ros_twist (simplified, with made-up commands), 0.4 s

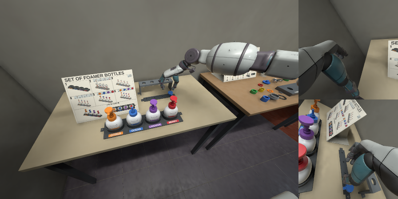R 754 -303 141, -1 1 -100, 50 87 0, 49, tips 21 23 153, 34 92 155, 9 93 155. L 604 460 402, -1 0 -100, -73 -68 1, 119, tips 21 14 152, 30 -130 154, 6 -130 154. Base. Head -14 44. Camera 215 -21 580, 70 -18 -69, -25 -97 0

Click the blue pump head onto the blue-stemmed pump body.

right_twist: {linear: {x: 0.106, y: -0.111, z: -0.109}, angular: {x: -0.01, y: -0.01, z: 0.03}}
right_gripper: {position: 0.048}
right_thumb: {thumb_x: 0.000, thumb_y: 0.000, thumb_z: 0.000}
right_index: {index_x: 0.000, index_y: 0.000, index_z: 0.000}
right_middle: {middle_x: 0.000, middle_y: 0.000, middle_z: 0.000}
left_twist: {linear: {x: 0.000, y: 0.000, z: 0.000}, angular: {x: 0.00, y: 0.00, z: 0.00}}
left_gripper: {position: 0.119}
left_thumb: {thumb_x: 0.000, thumb_y: 0.000, thumb_z: 0.000}
left_index: {index_x: 0.000, index_y: 0.000, index_z: 0.000}
left_middle: {middle_x: 0.000, middle_y: 0.000, middle_z: 0.000}
cmd_vel: {linear: {x: 0.000, y: 0.000}, angular: {z: 0.000}}
head: {pan: 0.00, tilt: 0.00}
